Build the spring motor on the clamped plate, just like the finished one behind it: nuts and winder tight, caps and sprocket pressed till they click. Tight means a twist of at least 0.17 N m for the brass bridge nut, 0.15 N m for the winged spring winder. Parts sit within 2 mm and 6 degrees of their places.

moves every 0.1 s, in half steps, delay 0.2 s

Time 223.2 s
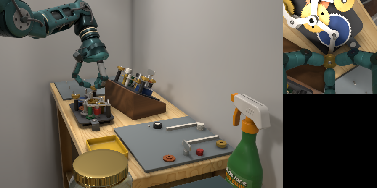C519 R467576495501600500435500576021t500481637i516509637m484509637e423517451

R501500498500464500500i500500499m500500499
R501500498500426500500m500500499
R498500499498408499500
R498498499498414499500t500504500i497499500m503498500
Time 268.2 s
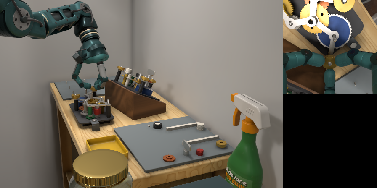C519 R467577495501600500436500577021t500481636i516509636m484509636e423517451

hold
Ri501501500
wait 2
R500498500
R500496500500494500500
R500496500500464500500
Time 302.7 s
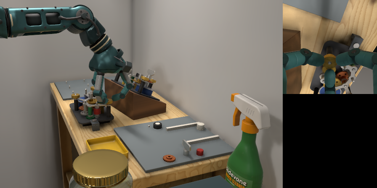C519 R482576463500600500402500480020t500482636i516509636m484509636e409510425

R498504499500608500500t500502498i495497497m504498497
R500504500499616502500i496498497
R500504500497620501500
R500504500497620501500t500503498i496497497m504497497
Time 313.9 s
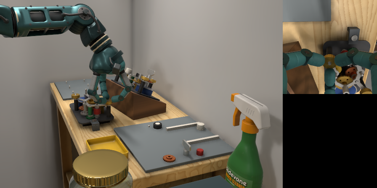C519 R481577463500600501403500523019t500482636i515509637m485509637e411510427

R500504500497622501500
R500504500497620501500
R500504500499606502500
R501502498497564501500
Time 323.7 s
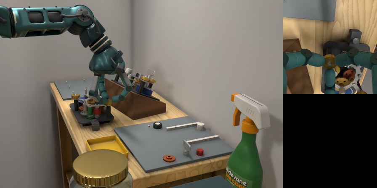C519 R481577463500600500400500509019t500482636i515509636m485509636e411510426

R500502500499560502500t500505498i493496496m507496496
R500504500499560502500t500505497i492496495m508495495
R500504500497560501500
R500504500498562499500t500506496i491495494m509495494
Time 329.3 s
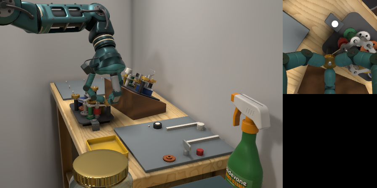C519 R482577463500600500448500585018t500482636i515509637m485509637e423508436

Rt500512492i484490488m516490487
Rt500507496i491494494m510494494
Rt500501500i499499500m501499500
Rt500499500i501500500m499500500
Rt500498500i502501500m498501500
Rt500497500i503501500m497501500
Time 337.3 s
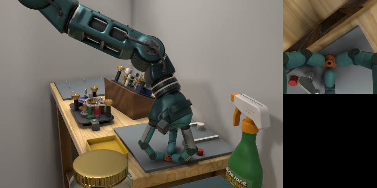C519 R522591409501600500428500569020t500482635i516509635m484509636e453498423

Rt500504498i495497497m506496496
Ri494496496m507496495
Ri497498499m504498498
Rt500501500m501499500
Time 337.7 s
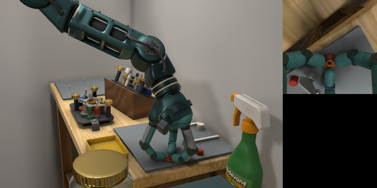C519 R522591409501600500428500569017t500483635i514508635m485509636e453498423

Rt500500501i500500501m499501502
Rt500500501
R500496500t500501501m500500501
R499478502i499500500
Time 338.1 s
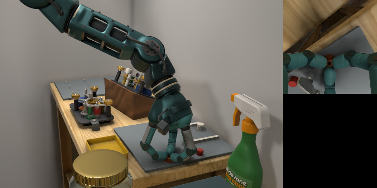C519 R522591409501600500428500569010t500486634i511506634m489506634e453498423

R493456507m501499500
R479442527t500502500i498499500m502499500
R463444545500498500500t500504501i498499502m502499502
R470466538m502499502
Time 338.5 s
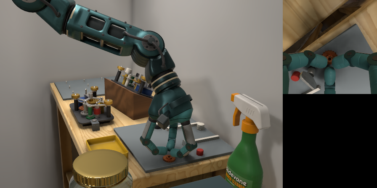C519 R521586409501600500428500569009t500486635i511506634m489506635e449500424

R487488518t500504501i498499502m503498502
Rt500504501i496498501m504498501
Rt500505500i496498500m504497500
R506500494t500495500i503502500m496502499
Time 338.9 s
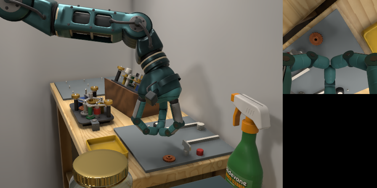C519 R516579416501600500427501568004t500490636i509505636m491505637e439504426

R516500477500498500500t500489499i509505499m491505499
R527504465500496500500t500487499i510506499m490506499
R528516463
R521524473t500496500
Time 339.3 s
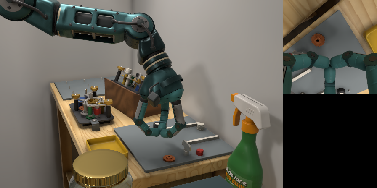C519 R518579414500600500427500568007t500488637i510506637m490506636e441504425

R511516486499498502500
hold
R500498500500500500500
hold
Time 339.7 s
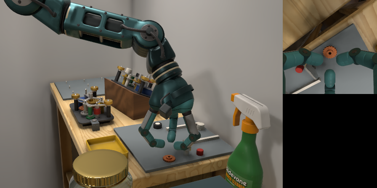C519 R522582408500600500426500567024t500479636i518510636m482510637e447501423

R499504502t500501500m501499500
R499522502t500503499i497498498m504498498
R499536502t500501500i499500500m501500500
R498538499501500498500t500502499i497498499m503498498
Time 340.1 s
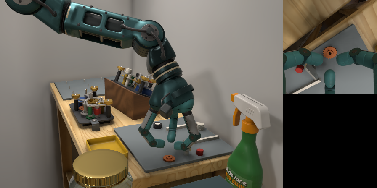C519 R522582408500600500426500567025t500479636i518510636m482510637e448501423

R497530501t500500501i501500501m499500501
R499516502t500501500i499499500m501499500
Ri500500501m499501501
R500500500
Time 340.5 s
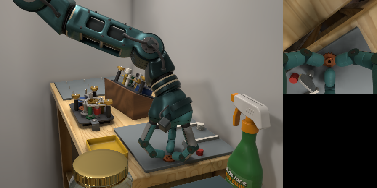C519 R521589408500600501426500567020t500481636i516509636m485509636e451499423

Rt500504500i497498500m503498500
Rt500505500i496498500m504498500
Ri496498500
Rt500504500i496498500m504498500
Rt500504500i496498500m504498500
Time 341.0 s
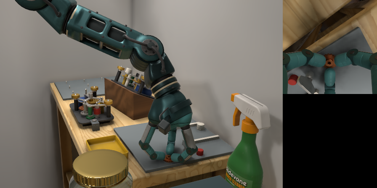C519 R522590408500600501426500567015t500484636i514508636m486508636e452498423

Rt500504500i496498500m504498500
Rt500499500i496498500m500500499
Rt500501499i497498498m503498498
Rt500503496i495497495m506497495
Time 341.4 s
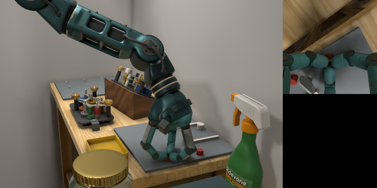C519 R522590408500600501426500567008t500488637i511506637m489506637e451498423

Rt500505496i494497494m507496494
Rt500504497i496497496m506497496
Rt500504498
hold
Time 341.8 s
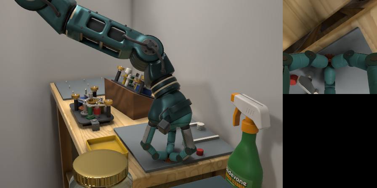C519 R521590408500600501426500567008t500487636i510506636m489506636e451499423

hold
R499478502
R496456507i495497496m506496496
R479442527t500504497
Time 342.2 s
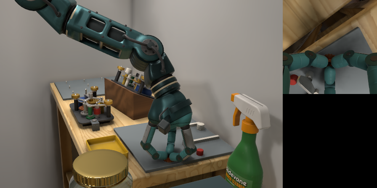C519 R521590408500600501426500567008t500487636i510506636m489506637e451498423

R461444549500498500500t500505496i494497495m507496495
R445458567499494502500i493496495m507495495
R437474579499492502500
R434484584500490500500
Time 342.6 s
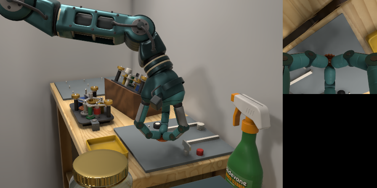C519 R516579415501600501425500566008t500487636i510506636m489506637e440504425

R434488584500492500500m507495495
R434488584502492501500
R434486584502492501500
R432486583502492501500
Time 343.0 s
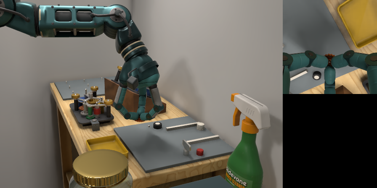C519 R503575433501600500421501562008t500487636i510506636m489506637e426508428

R434486584502492501500
R434488584499492502500
R434488584501492503500
R436486585502492501500
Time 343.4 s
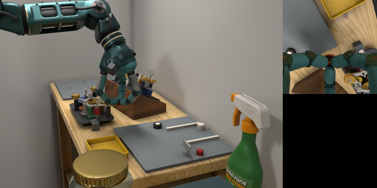C519 R489572450501600500418501557008t500487636i510506636m489506637e417509429

R434486584502492501500
R434486584502492501500
R434486584501494503500
R438490582501492503500
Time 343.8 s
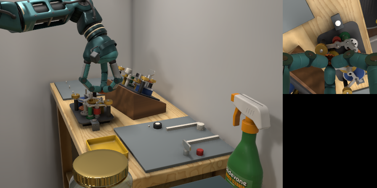C519 R476569467501600500415501552008t500487636i510506636m489506637e414509429

R443496578502492501500
R460514553
R479528530
R494524510m507495495
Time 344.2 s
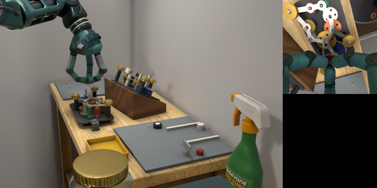C519 R463568484501600500412501547008t500487636i510506636m489506637e414509434

R498510503m507494495
Rm507494495
Rm507494495
Rm507494494
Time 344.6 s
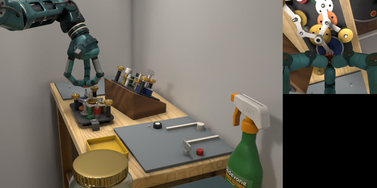C519 R462572486501600501412500548008t500487636i510506636m489506637e415509436

R500504500499498502500m507494494
R500508500m507494494
R501510498m507494494
R500510500i494496495m507494494
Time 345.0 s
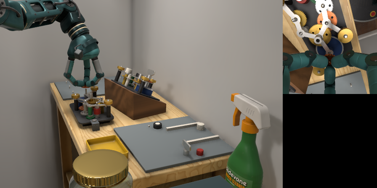C519 R461572486500600500412500547008t500487636i510506636m489506637e415509436

R498510499m507494494
R498510499m507494494
R500510500m507494494
R500510500m507494494
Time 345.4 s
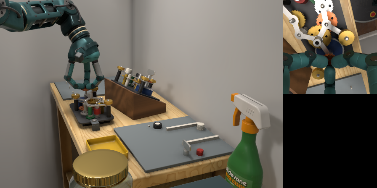C519 R461574486500600500412500547008t500487636i510506636m489506637e415509436

R500510500m507494494
R500510500t500505497m507494494
R500510500m507494494
R500510500m507494494
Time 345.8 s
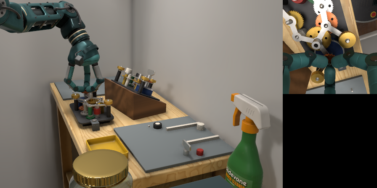C519 R461576486500600500412500547008t500487636i510506636m489506637e415509436

Ri494496495m507494494
Rm507494495
Rm507494495
Rm507494494
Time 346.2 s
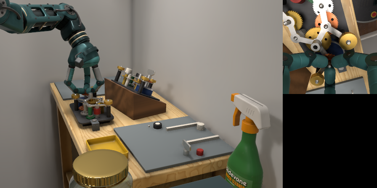C519 R461578486500600500412500547008t500487636i510506636m489506637e415509436

R500500500i494496495m507494494
Ri494496495m507494494
Ri494496495m507494494
Ri494496495m507494494
Ri495496496m506495495
Rt500502499i498498498m502498498
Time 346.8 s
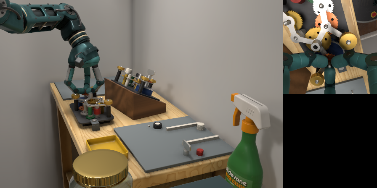C519 R461578486500600500412500547008t500487637i510506637m489506637e415509436

Rt500499500i501500500m499500500
hold
Rt500498500i502501500m498501500
Rt500496500i504502500m496502500
Ri504502500
hold
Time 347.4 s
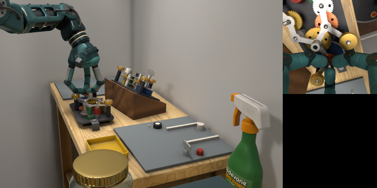C519 R461578486500600500412500547011t500486637i511507636m488507637e415509436

hold
R505490496500502500500t500495500i505503500m496502500
R514476490500506500500
R536466468500516500500
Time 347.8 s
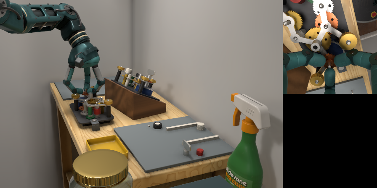C519 R461578486500600500412500547017t500483636i515508637m485509637e415509436

R561464446497528501500m498501500
R577462432497536501500
R582462431500540500500
R582462428500540500500
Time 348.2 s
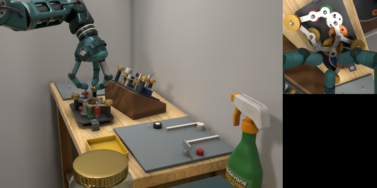C519 R470571478499600500419500559027t500478636i519511636m482511637e416509435

R581462430498538499500
R580462432498538499500
R578462431498538499500
R581462430498538499500
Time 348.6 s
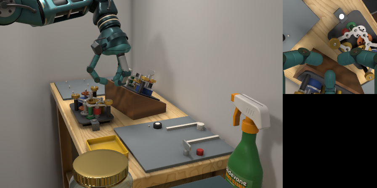C519 R487563463499600500439499579027t500478637i519511637m481511637e423508436

R581462430498538499500
R581462430498538499500
R581462430498538499500
R581462430498538499500
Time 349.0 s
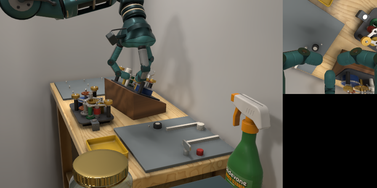C519 R503555448499600500462499593027t500478637i519511637m481511637e435505438

R581462430498538499500
R581462430498538499500
R581462430498538499500
R580462432500538500500
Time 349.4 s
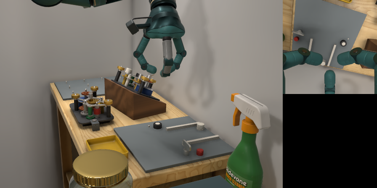C519 R520547434500600500489500599027t500478637i519511637m481511637e452497436

R579462433500538500500
R565468444498532499500
R548478457498522499500
R526488476500512500500
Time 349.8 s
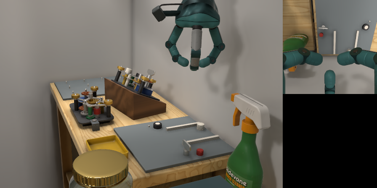C519 R536539419499600500516500599027t500478637i519511637m481511637e471483432

hold
hold
hold
hold
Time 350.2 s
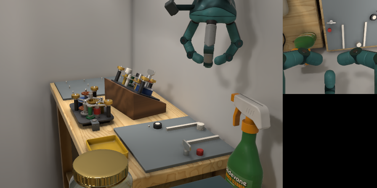C519 R541537415499600500524500597027t500478637i519511637m481511637e480472429

hold
R500504500
R500514500e500516500
R500526500e500530500
R500538500e500542500
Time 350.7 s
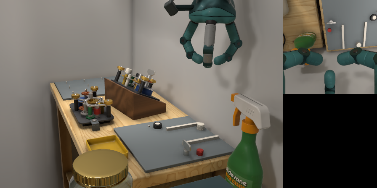C519 R541538415500600500524500597027t500478637i519511637m481511637e480472429

R500548500e500544500
R500558500e502542501
R500554500e502542501
R500544500e500542500
